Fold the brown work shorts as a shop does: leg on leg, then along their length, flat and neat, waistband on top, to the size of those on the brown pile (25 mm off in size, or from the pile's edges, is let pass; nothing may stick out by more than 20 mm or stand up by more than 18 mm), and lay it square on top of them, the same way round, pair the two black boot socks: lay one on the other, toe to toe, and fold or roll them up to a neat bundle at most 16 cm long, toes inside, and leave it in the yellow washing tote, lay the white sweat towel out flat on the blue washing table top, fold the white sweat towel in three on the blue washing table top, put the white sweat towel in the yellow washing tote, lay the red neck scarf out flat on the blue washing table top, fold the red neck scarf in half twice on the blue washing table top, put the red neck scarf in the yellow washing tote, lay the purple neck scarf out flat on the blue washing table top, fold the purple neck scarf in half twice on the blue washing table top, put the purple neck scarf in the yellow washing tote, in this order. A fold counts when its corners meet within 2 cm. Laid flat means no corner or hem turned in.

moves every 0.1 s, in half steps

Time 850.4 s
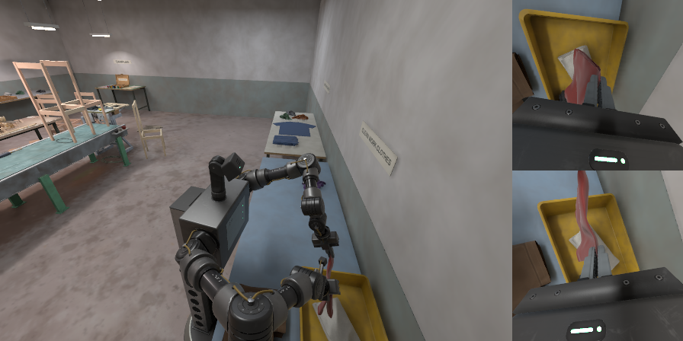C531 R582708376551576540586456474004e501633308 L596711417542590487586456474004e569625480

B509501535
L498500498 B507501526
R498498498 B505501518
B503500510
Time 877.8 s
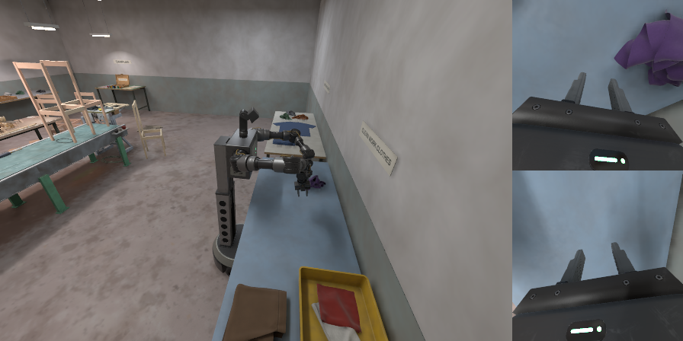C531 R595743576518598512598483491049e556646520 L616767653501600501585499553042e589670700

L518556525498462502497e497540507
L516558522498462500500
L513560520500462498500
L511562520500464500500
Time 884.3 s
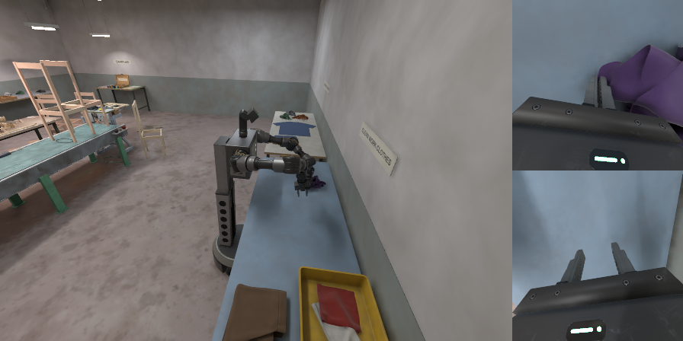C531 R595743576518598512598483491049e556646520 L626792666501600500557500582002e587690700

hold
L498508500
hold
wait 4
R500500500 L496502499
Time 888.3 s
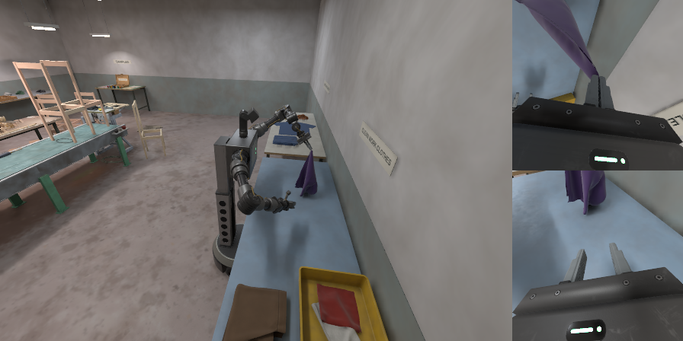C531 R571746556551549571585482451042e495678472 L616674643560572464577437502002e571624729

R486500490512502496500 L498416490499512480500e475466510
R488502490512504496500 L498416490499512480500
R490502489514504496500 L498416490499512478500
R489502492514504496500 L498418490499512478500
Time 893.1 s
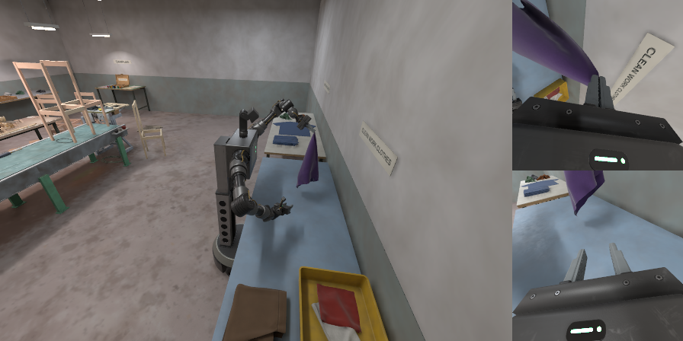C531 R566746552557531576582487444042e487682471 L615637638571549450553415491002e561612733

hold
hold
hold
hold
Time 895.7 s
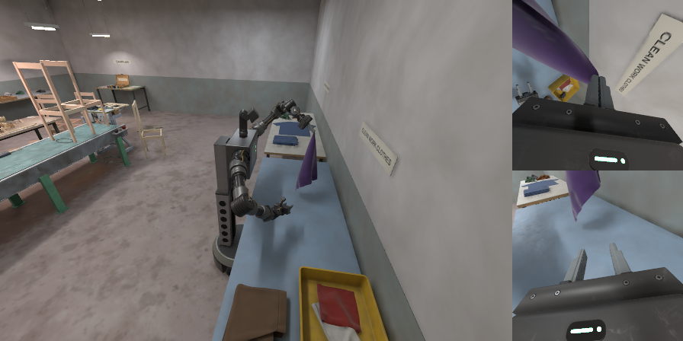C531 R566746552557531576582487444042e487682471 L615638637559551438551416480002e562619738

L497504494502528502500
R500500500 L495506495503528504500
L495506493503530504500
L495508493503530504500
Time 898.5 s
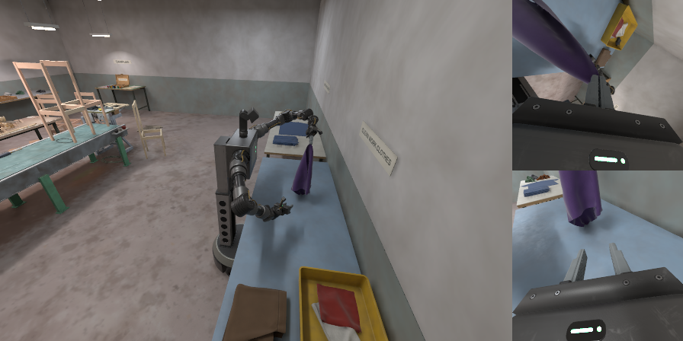C531 R566746552557531576582487444042e487682471 L609659628483559421517423438002e575633730

hold
hold
hold
hold
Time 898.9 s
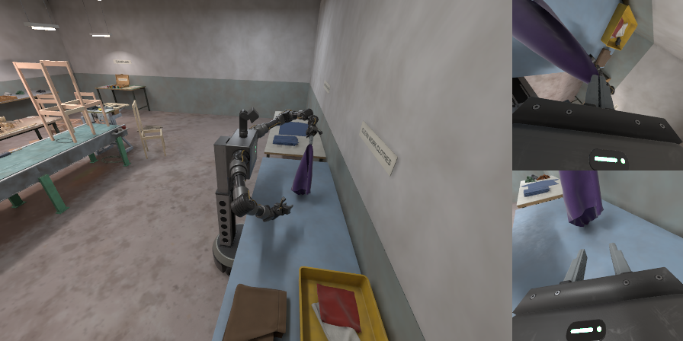C531 R566746552557531576582487444042e487682471 L609659628483560421517423438002e575633730

hold
hold
hold
hold
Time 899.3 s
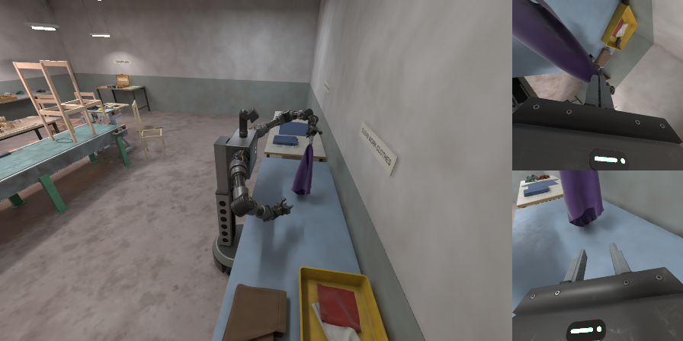C531 R566746552557531576582487444042e487682471 L609659628483560421517423438002e575633730

hold
hold
hold
hold
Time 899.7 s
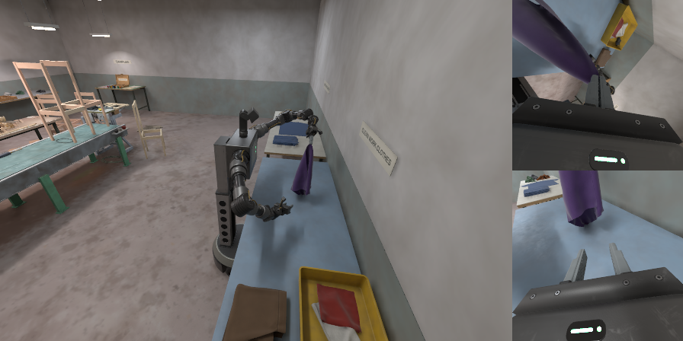C531 R566746552557531576582487444042e487682471 L609659628483560421517423438002e575633730

hold
hold
hold
hold
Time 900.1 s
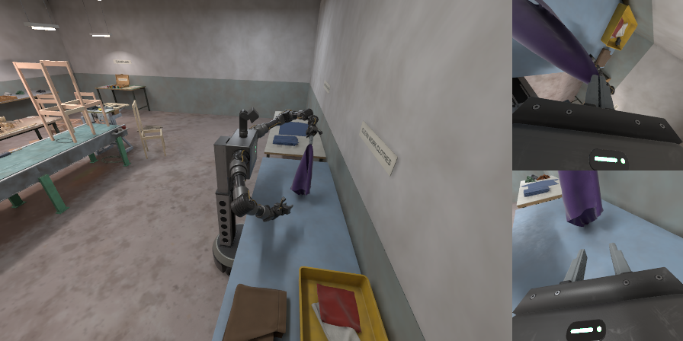C531 R566746552557531576582487444042e487682471 L609659628483560421517423438002e575633730

hold
hold
hold
hold
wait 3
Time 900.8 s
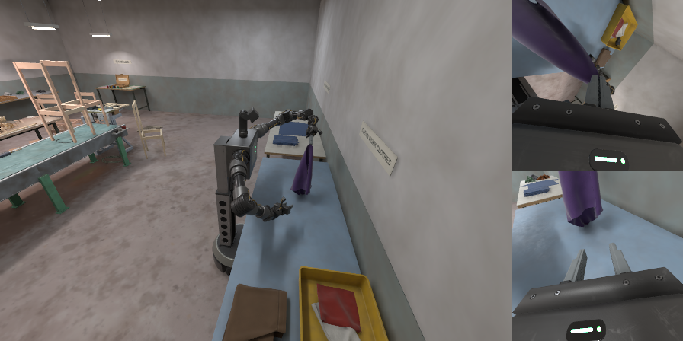C531 R566746552557531576582487444042e487682471 L609659628483560421517423438002e575633730

hold
hold
hold
hold
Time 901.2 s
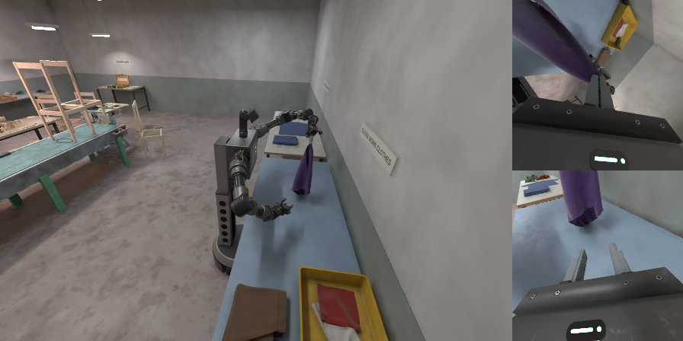C531 R566746552557531576582487444042e487682471 L609659628483560421517423438002e575633730

hold
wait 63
R502500502500498500497
R507502505
R514504510502496502500
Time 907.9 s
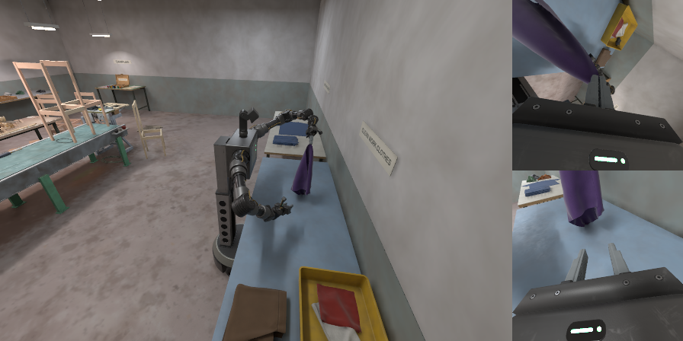C531 R567746553556531577582487445039e488682472 L609659628483560421517423438002e575633730

R520506513502494502500
R529508518503490504500e548504511
R534508525505486503500e557506513
R539510528505486503500
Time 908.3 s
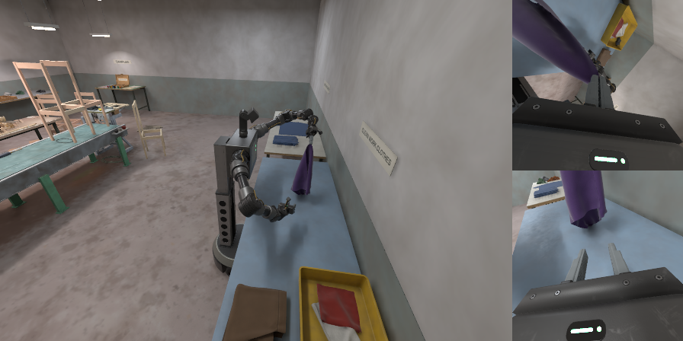C531 R573748557549530582587490451039e497684473 L609659628483560421517423438002e575633730

R542512532505484503496
R540512534505484503500
R541512538505484503495
R539514538503484504500
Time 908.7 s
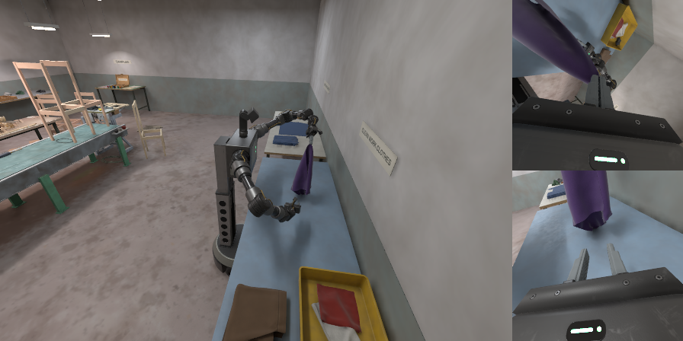C531 R582751564539528588592494461034e509688478 L609659628483560421517423438002e575633730

R539512540505482503500
R535512541505482505500
R535512541505482505497
R533512543505484503500
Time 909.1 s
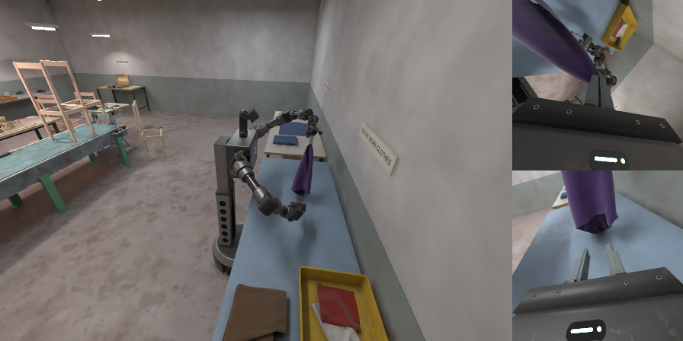C531 R590753573526526593596498474031e522692486 L609659628483560421517423438002e575633730

R530512546505484503500
R528512546505484503500
R530512546504484501496
R528512546504484499500
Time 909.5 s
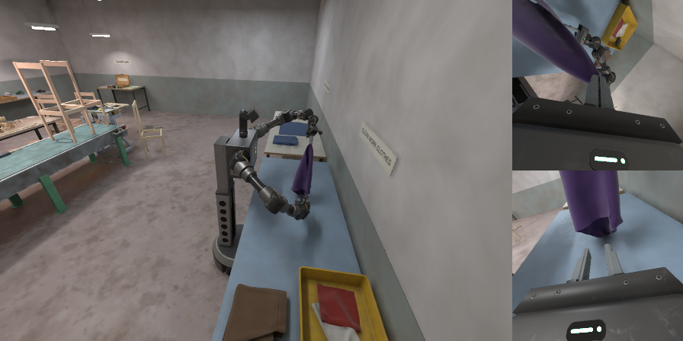C531 R596756582514523596599500485027e533697495 L609659628483560421517423438002e575633730

R526512549504484499500
R524512549504486499500
R524512549504486499496
R520510549504486499500
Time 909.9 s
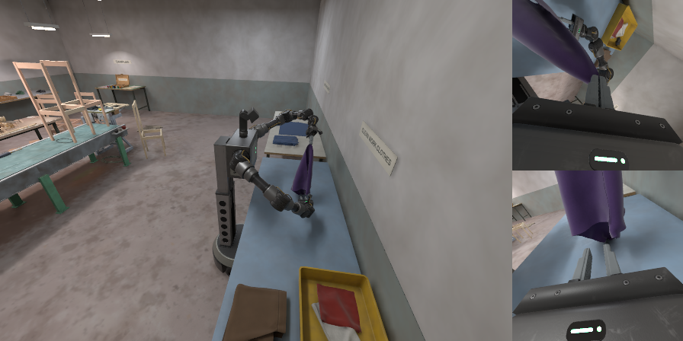C531 R601758592504519598600500496023e542702507 L609659628483560421517423438002e575633730

R516508552504484499500
R513506555504488499500
R511504555502492500500
R505504554500494500500
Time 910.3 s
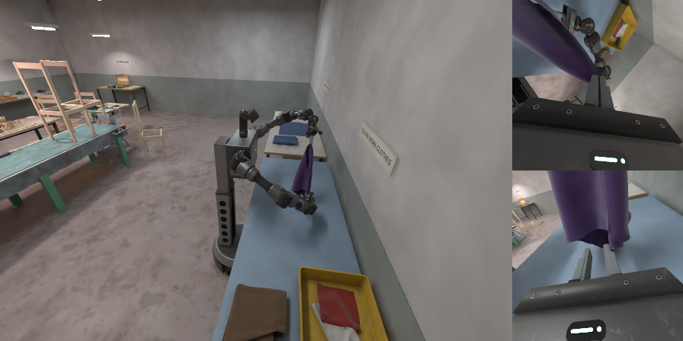C531 R604760604495517598600500505023e549706519 L609659628483560421517423438002e575633730

R500502549
R496502539500498500500
R495500531
R497500519
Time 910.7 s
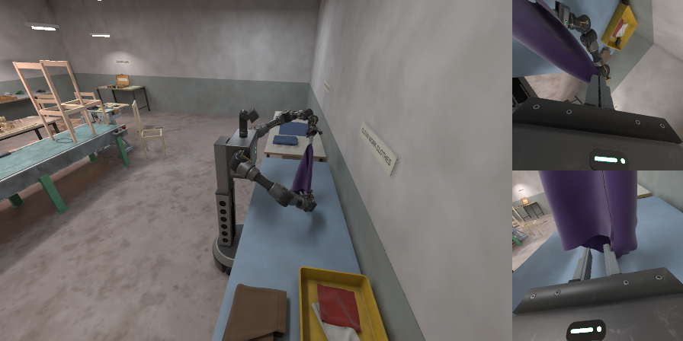C531 R603760611494517598600500506023e551707524 L609659628483560421517423438002e575633730

R498500512500500500503
R501500506
R502500502500500500505
R504500499
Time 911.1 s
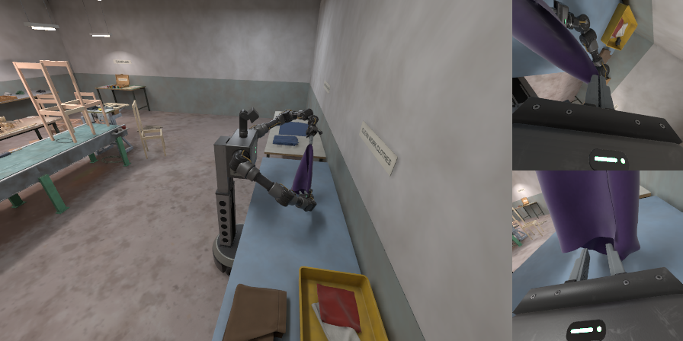C531 R603760612494517598600500506031e551707525 L609659628483560421517423438002e575633730

R506500499500500500505
R508500501
R508500501500500500504
hold
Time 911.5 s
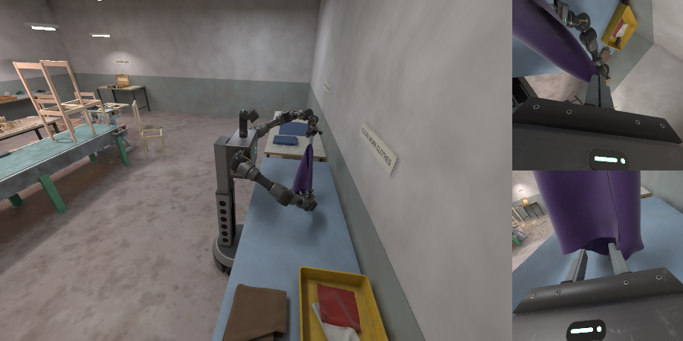C531 R605760613494517598600500507040e552708526 L609659628483560421517423438002e575633730

R504500499
hold
hold
hold
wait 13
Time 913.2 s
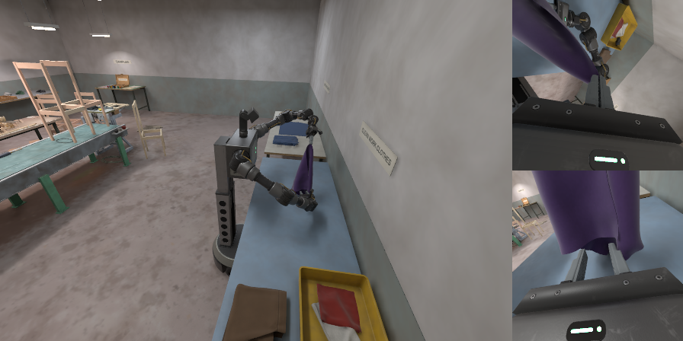C531 R605760612494517598600500507040e552708527 L609659628483560421517423438002e575633730

R497498496
R496498490500500500497
R495500481
R493500471500500500495
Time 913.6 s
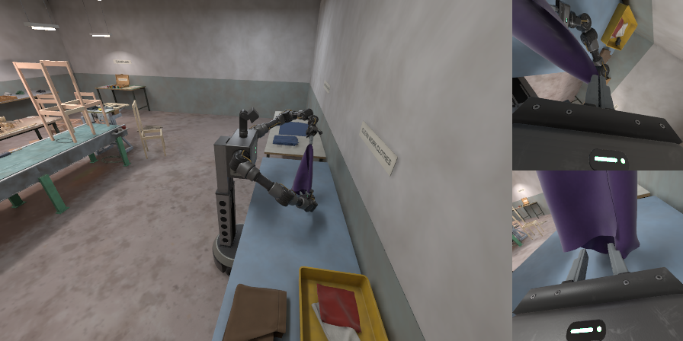C531 R604760610494517598600500506032e552707525 L609659628483559421517423438002e575633730

R491498459
R490492453500500500495
R493472459
R499448470502498500500
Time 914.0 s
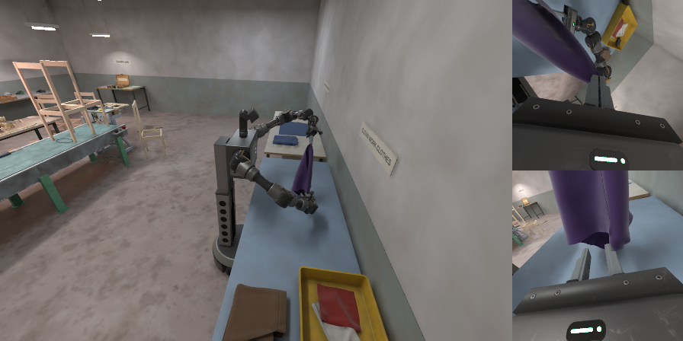C531 R603756601494517598600500506027e549705518 L609659628483560421517423438002e575633730

R503432483504498499500e502458471
R503424491504500501497e502454471
R502422498504500501500
R502422498
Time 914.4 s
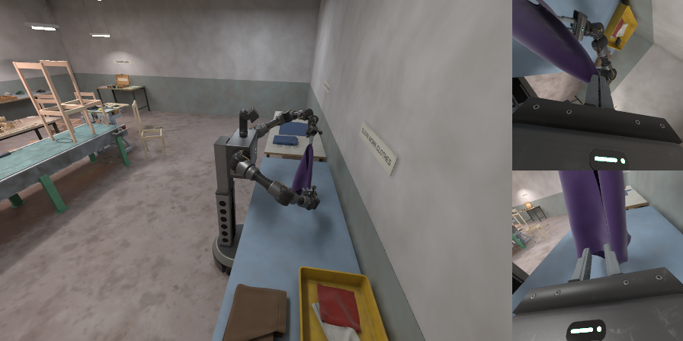C531 R604741600494515599600500506024e549695512 L609659628483559421517423438002e575633730

R500424500502498500500
R500420502502496500500
R501422506
R502424510502498500500
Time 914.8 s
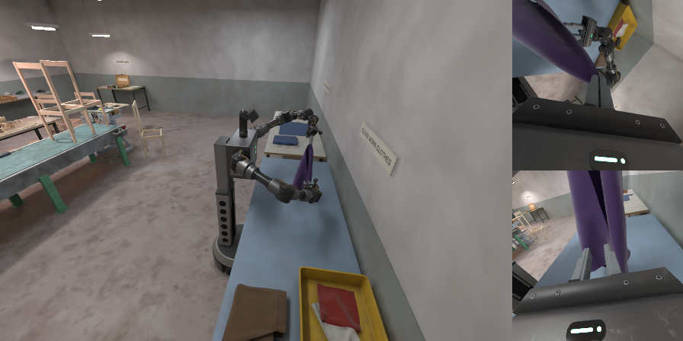C531 R604725600492514599600500508024e548687508 L609659628483559421517423438002e575633730

R500424514504496499500
R501424516
R501424518502496502500
R501428520
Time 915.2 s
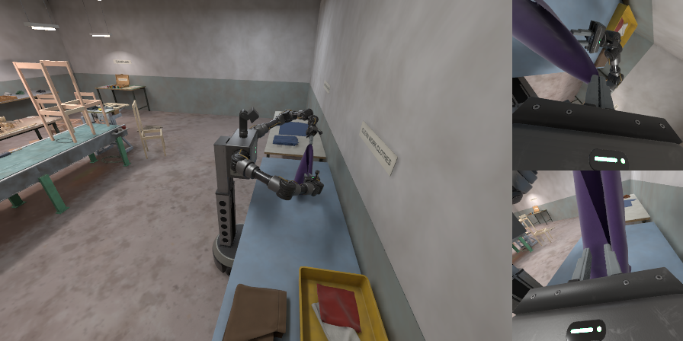C531 R604709604490512599599500511024e549680507 L609659628483560421517423438002e575633730

R501436522502498500500e507468503
R501446520502498500500e507474505
R501456518e507480507
R500466514e507484507 L500500500
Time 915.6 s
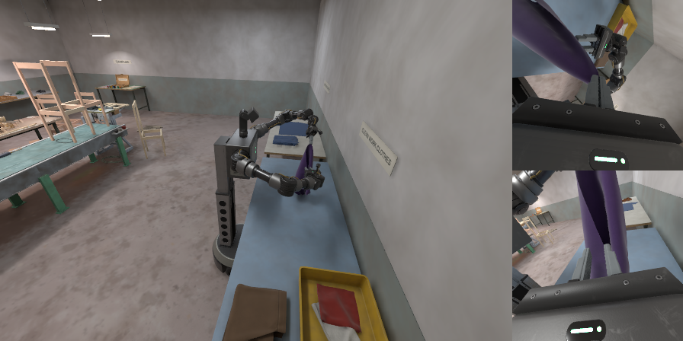C531 R605699608488511599599500512024e550675508 L609659628483559421517423438002e575633730

R500476510
R499486506
hold
hold
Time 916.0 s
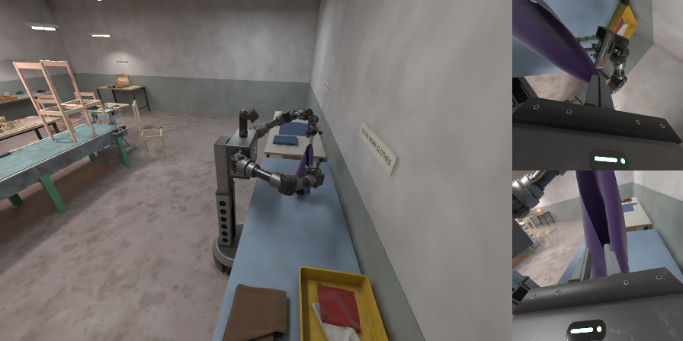C531 R605696609489511599599500512024e551673508 L609659628483560421517423438002e575633730

hold
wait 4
R498498500
R498496502
R497494507
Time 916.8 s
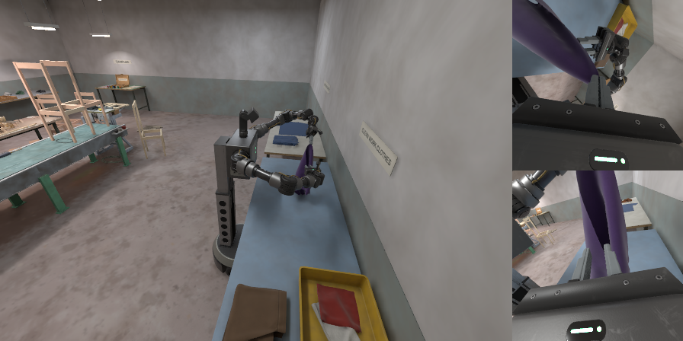C531 R604696609489511599599500511024e551673508 L609659628483560421517423438002e575633730

R496492513
R495490517
R493488521
R492490526
